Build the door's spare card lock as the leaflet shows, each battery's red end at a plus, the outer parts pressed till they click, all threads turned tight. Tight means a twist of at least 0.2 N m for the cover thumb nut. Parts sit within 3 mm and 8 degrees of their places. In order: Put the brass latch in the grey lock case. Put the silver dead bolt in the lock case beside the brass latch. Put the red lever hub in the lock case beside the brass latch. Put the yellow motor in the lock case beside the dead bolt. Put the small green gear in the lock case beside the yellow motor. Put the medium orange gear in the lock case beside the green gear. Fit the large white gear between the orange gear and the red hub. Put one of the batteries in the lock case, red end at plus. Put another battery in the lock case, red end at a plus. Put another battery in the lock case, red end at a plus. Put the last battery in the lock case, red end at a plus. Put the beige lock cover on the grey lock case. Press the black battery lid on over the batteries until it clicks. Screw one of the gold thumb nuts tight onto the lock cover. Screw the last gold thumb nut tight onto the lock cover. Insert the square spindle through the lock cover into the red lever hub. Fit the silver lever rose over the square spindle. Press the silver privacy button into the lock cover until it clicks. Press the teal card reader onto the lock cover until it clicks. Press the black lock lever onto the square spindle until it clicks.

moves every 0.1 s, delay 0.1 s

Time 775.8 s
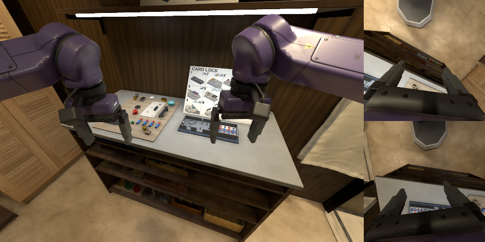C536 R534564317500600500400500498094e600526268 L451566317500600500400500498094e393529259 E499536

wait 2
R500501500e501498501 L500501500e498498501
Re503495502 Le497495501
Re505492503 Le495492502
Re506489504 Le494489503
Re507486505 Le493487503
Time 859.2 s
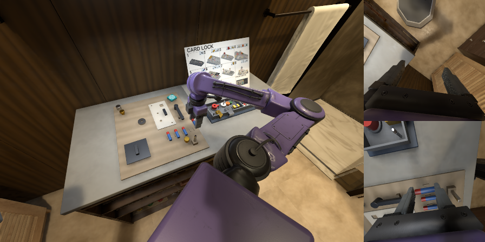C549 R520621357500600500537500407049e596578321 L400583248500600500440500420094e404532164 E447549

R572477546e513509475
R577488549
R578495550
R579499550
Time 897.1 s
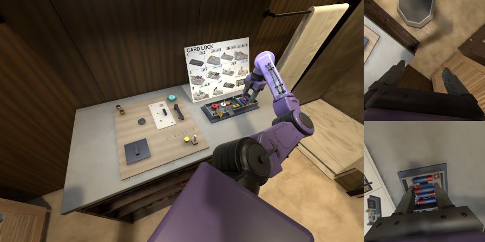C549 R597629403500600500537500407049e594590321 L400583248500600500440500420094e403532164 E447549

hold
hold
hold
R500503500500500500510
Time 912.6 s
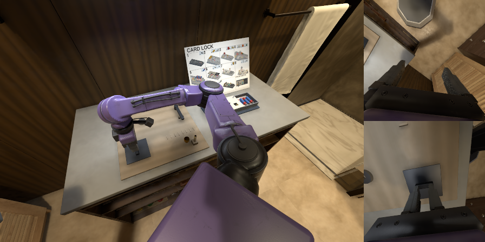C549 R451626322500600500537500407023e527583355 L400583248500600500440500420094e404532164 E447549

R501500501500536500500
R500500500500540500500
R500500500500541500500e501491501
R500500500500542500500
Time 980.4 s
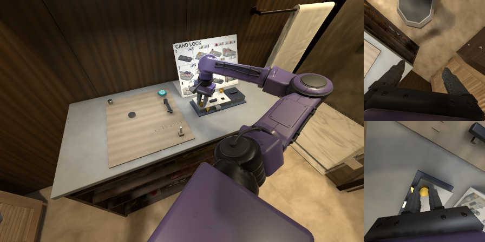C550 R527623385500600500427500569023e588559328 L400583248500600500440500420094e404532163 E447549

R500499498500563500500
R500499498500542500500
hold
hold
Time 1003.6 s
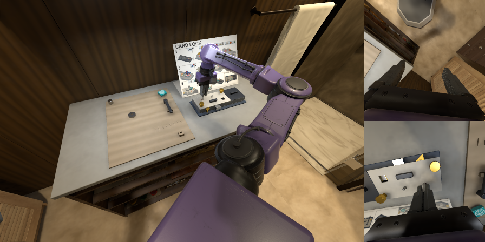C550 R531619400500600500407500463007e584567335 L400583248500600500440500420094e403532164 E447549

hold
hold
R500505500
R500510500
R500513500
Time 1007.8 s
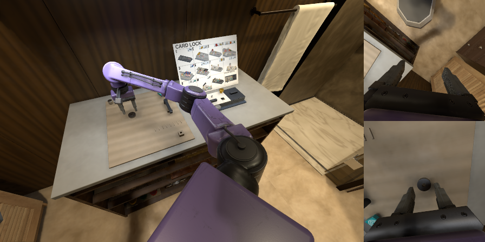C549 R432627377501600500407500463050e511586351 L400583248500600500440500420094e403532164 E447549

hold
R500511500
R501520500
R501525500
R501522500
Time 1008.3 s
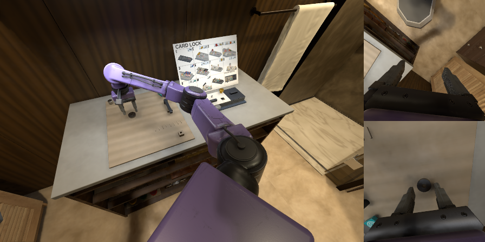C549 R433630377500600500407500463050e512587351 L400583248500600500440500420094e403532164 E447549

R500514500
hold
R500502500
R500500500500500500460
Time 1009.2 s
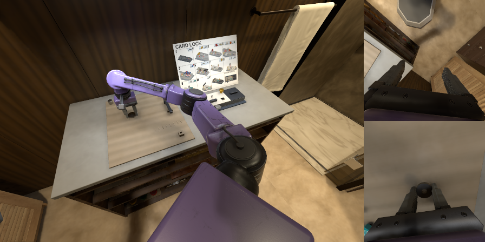C549 R433635377500600500407500463038e512589351 L400583248500600500440500420094e403532164 E447549

R506470502500503500500e504490503
R519455505500506500500e515484507
R534447508500508500500
R554450513500510500500
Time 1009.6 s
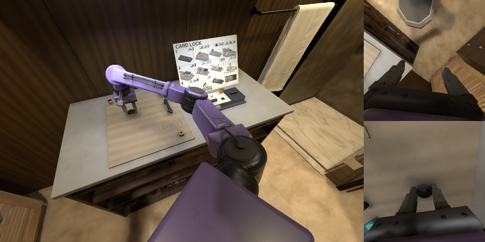C549 R435626378500600500406500466038e516585353 L400583248500600500440500420094e404532164 E447549

R569458516500511500500
R580473519499512500500e571486507
R586484520499513499500e574492501
R588493521499513499500
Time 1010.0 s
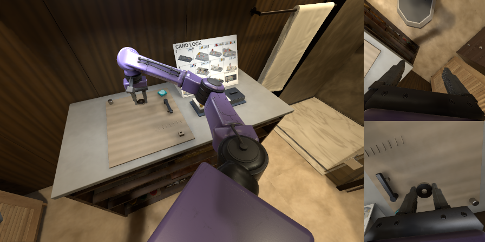C549 R455614382499600501403499477038e536579356 L400583248500600500440500420094e404532164 E447549

R589497521499513499500
R590498521499513499500
R590500520499513499500
R590500521500512499500
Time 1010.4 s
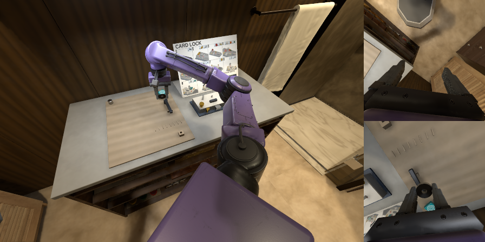C550 R479612388500600500401500489038e553577353 L400583248500600500440500420094e404532164 E447549

R590501521500512500500
R589502521500512500500
R586504520500512500500
R578508518500511499500e537486471
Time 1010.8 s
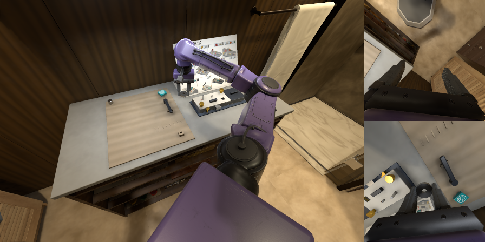C549 R510613395500600500400500504038e576572342 L400583248500600500440500420094e403532164 E447549

R566511515500510499500
R544510510
R524506505
hold
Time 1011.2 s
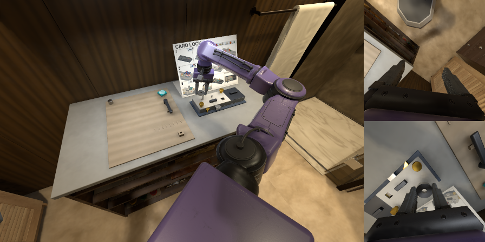C549 R529616400500600500401500514038e583569336 L400583248500600500440500420094e403532164 E447549

hold
hold
hold
R500507499
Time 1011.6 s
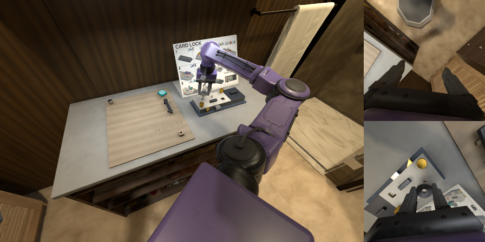C549 R531616400500600500401500514038e584569335 L400583248500600500440500420094e404532164 E447549

R500515499
R499522499
R500524500
R500521500
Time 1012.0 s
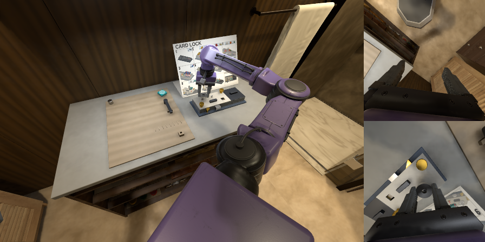C549 R531622400501600500401501514038e584569335 L400583248500600500440500420094e403532164 E447549

R500518500
R500511499
R500506499
hold
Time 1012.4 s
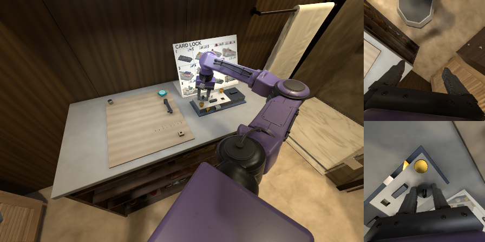C550 R531626400500600500401500514038e584569335 L400583248500600500440500420094e403532164 E447549

hold
hold
hold
R500500500500500500510
R500500500500500500506
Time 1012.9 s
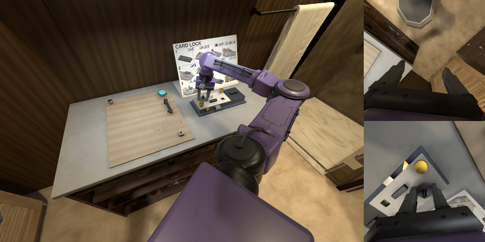C549 R531626400500600500401500514038e584569335 L400583248500600500440500420094e403532164 E447549

hold
R500500500
R500499500
R500492500
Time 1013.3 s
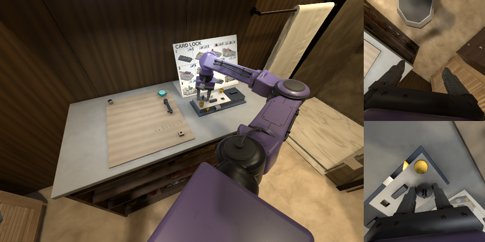C549 R531627400500600500401500514044e584569335 L400583248500600500440500420094e403532164 E447549

R500484500
R500477500
R500476500
R500482500
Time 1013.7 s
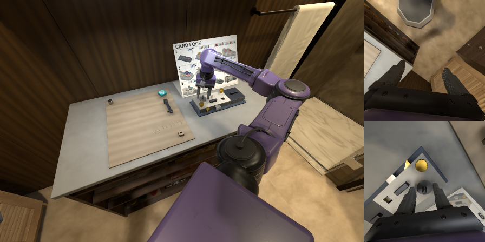C549 R531621400500600500401500514044e584569335 L400583248500600500440500420094e403532164 E447549

hold
R500496500
hold
hold
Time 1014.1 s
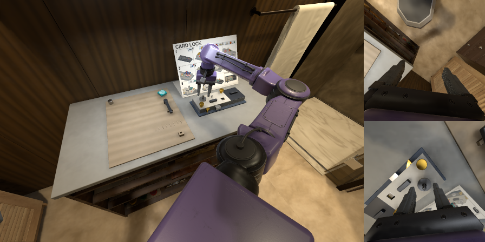C550 R531619400500600500401500514044e584569335 L400583248500600500440500420094e403532164 E447549

hold
R503500499 L500500499 B501500502
R507500497500501500500 L500500498 B504500505
R511500495 L499500496500499500500 B507500509
R515500493 L498500494500498500500 B510500512
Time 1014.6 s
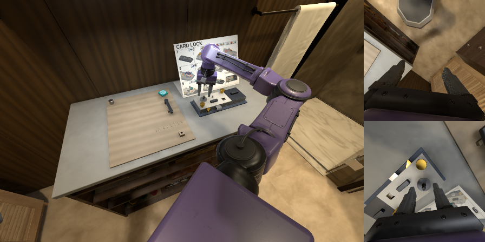C549 R532618399500600500401500515044e585569334 L400583247500600500440500420094e403532164 E447549

R519500491500502500500 L497500493 B512500516
R525500488 L498500492500498500500 B514500518
R530500487500503500500 L499500492500498500500 B515500520
R536500485500503500500 L499500493 B516500521
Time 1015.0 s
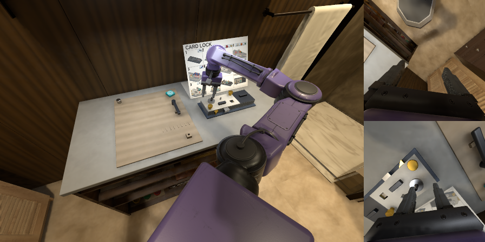C549 R539618396500600500401500517044e590567329 L400583245500600500441500419094e404533161 E447549

R540500484499504500500 L499500495 B516500522
R542500483499505500500 L499500497500499500500 B516500522
R543499482499505500500 B516500520
R542500482500505500500 B515500519
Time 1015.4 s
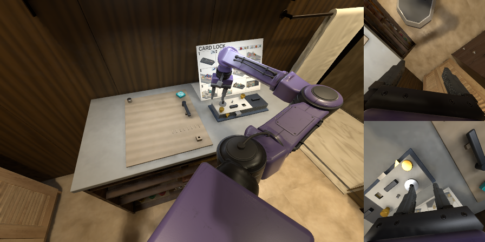C549 R550619392500600500402500521044e596566321 L399583244500600500442500418094e404534160 E447549

R540500483500504500500 L500500501 B513500517
R536500484500504500500 L501500503500501500500 B510500515
R533499485500504500500 L501500504 B508500511
R528499487500504500500 L502500506500502500500 B505500506
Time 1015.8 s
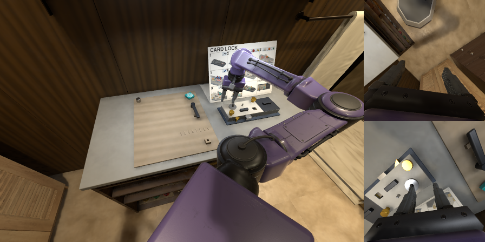C550 R562618386500600500403500525044e600564311 L399583244500600500442500418094e404533160 E447549

R523500490 L502500508500502500500
R517500493500503500500 L502500509500503500500
R513500495 L502499507
R509500497500502500500 L502499506
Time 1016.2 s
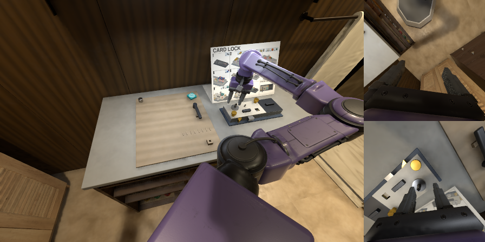C549 R569618383500600500404500529044e602564306 L400583247500600500440500420094e404533162 E447549

hold
hold
hold
hold
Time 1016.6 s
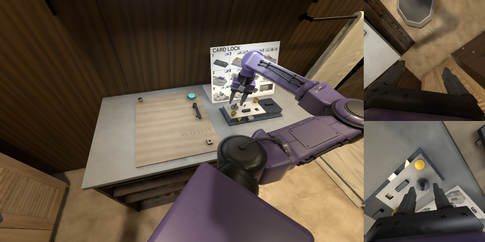C549 R571618383500600500405500530044e602564305 L400583248500600500440500420094e404532164 E447549

R492490501
R481482502500500500492
R459479504
R439483506
R423489508
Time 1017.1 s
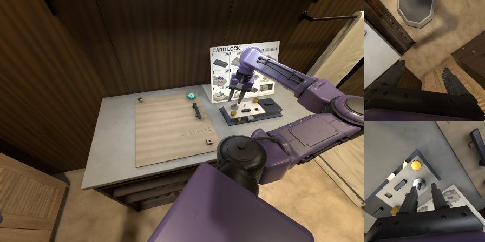C549 R566615383500600500405500530036e601562307 L400583248500600500440500420094e403532164 E447549

R414494510
R410498511
R409499511
R409500512
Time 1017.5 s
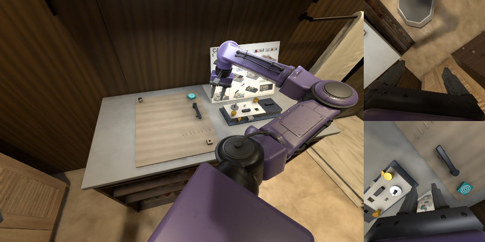C549 R538612387501600500405501530036e591561325 L400583248500600500440500420094e404532164 E447549

R409500513
R409501514
R408501515
R408500515e423534546 Le500500500
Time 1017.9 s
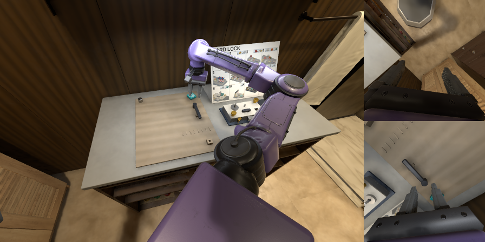C549 R510612391500600500405500530036e574571344 L400583248500600500440500420094e403532164 E447549

R408499516
R408498517
R409498518
R409501518e405506512
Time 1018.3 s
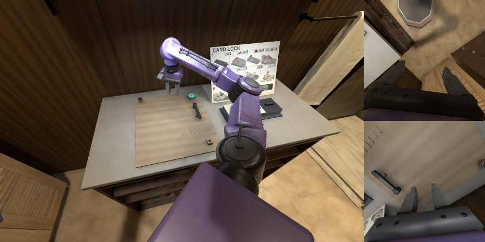C550 R482612396500600499405500530036e548578354 L400583248500600500440500420094e403532164 E447549

R410505519e402503502
R414513519e400502492
R419522519
R434533515
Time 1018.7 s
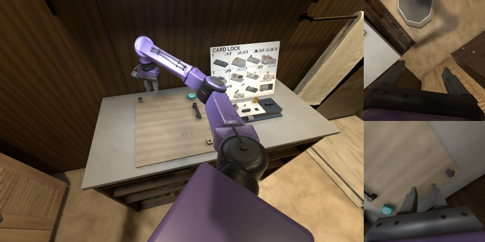C550 R455614402500600499405500530036e517579354 L400583248500600500440500420094e404532164 E447549

R451540512
R471533508
R487520506
hold
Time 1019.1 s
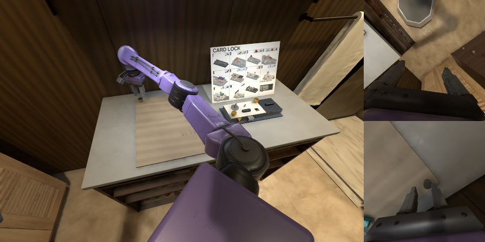C549 R440624405501600498405501530036e500578348 L400583248500600500440500420094e404532164 E447549

R500502503
hold
hold
hold
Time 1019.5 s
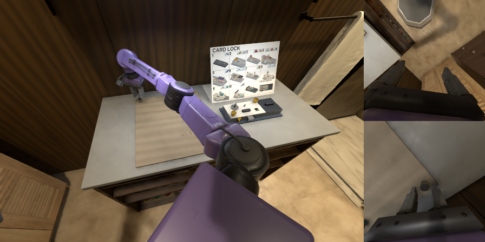C549 R439626406500600500405500530036e498578347 L400583248500600500440500420094e403532164 E447549

R500509501
R500517502
R500522502
R500519501
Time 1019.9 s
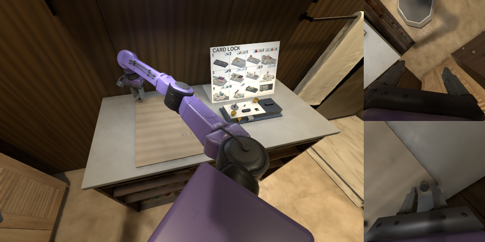C549 R439628406500600500405500530036e497578346 L400583248500600500440500420094e403532164 E447549

R500512501
R501506500
hold
R500501500500501500464
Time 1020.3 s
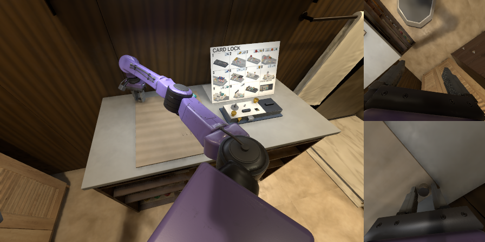C549 R439633406500600500405500530036e497580346 L400583248500600500440500420094e404532164 E447549

R500500500
hold
hold
R500498500
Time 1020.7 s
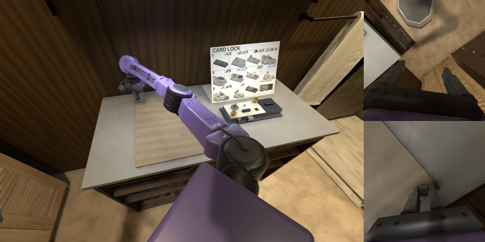C549 R439633406500600500405500531025e497580346 L400583248500600500440500420094e404532164 E447549

R502486499500499500500
R505472498
R518458495500498500500e534498517
R534452491500497500500e553503523
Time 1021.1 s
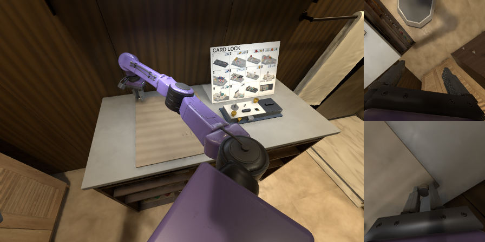C549 R440627406500600500405500530025e501579348 L400583248500600500440500420094e404532164 E447549

R554455487500497500500
R569462484500496500500
R579474482500496499500
R584485480499496499500
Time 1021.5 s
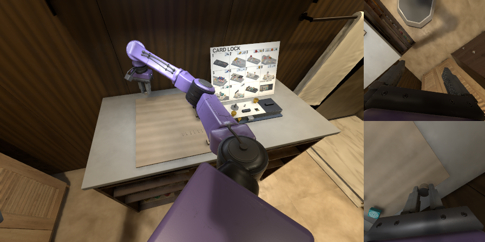C550 R457615402499600502403499526025e525580355 L400583248500600500440500420094e403532164 E447549

R586494479498496499500
R587498480498496499500
R587500481498496499500
R587500483498496499500
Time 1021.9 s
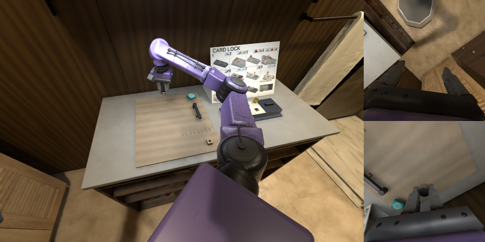C550 R484613396500600501402499522025e554577353 L400583248500600500440500420094e403532164 E447549

R587500484499496499500
R587500486499496500500
R587500487499496500500
R587500488499496500500e559478450
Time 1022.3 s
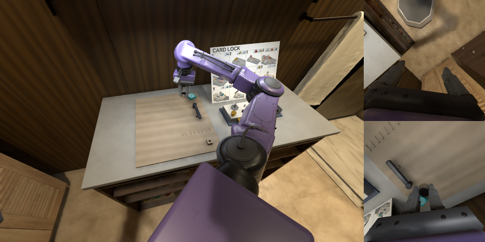C549 R507613392500600501402500518025e572573345 L400583248500600500440500420094e403532164 E447549

R587500489499496500500
R587500490499495499500
R587499491500495499500
R587499492500496499500
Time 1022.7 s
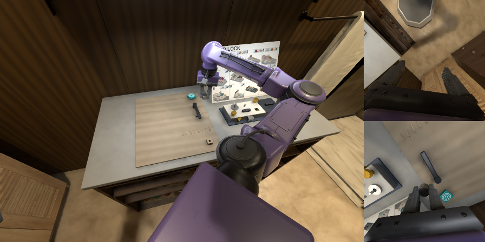C549 R537613388500600501401500513025e592566325 L400583248500600500440500420094e403532164 E447549

R588501494500496500500
R587502495499496500500
R586505496499496500500
R583508497500496499500e514513469
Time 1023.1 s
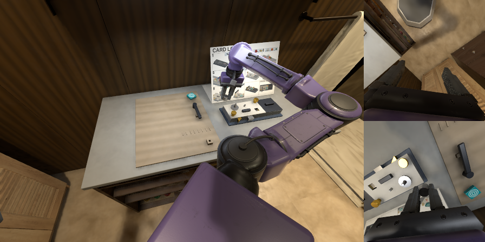C549 R560613387500600500400500509025e599565314 L400583248500600500440500420094e403532164 E447549

R574514498500497499500
R561519498500497499500
R540517499
hold
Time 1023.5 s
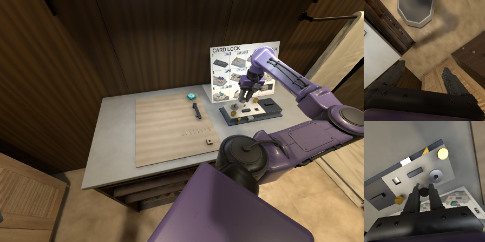C549 R583618386500600500400500505025e602570305 L400583248500600500440500420094e403532164 E447549

hold
hold
hold
hold
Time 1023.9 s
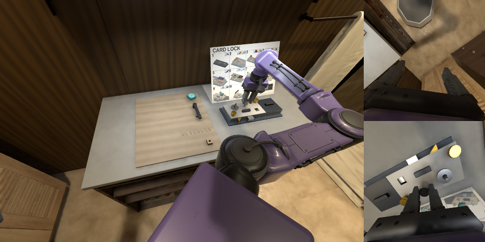C549 R586619386500600500400500505025e603571304 L400583248500600500440500420094e404532164 E447549

R500506500
R500513501
R500517501
R500516501
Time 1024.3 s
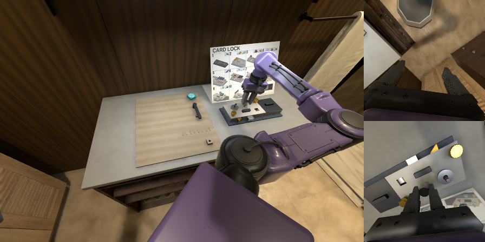C549 R586622386500600500400500505025e603572304 L400583248500600500440500420094e403532164 E447549

R500511500
R500506500
hold
hold
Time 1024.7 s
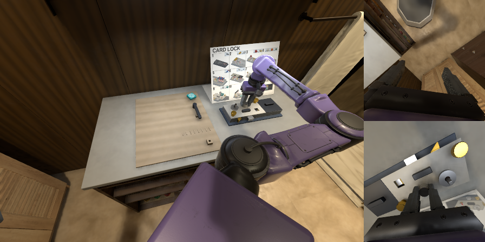C549 R586625386500600500400500505025e603573304 L400583248500600500440500420094e404532164 E447549

hold
R500509500
R500515500
R500516500
R500515500
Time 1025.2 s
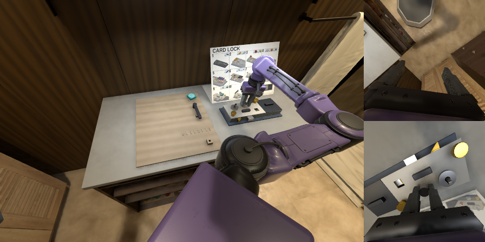C549 R587625387501600501400501505025e604573305 L400583248500600501440500420094e404532165 E447549

R500509501499500501500
R500502501
R500497501e500502500
R500493501
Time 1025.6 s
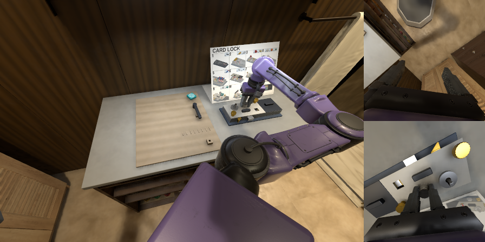C549 R586626386500600500400500505024e603573304 L400583248500600500440500420094e404532164 E447549

hold
R500493500
hold
hold
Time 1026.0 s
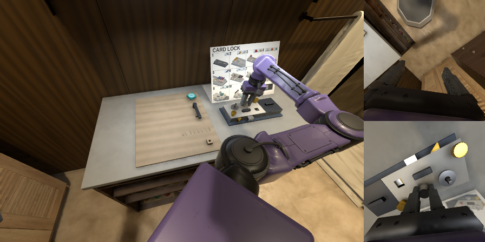C549 R586624386500600500400500505024e603573304 L400583248500600500440500420094e404532164 E447549

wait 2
R500497500
R500495500
R500497500
R500502500
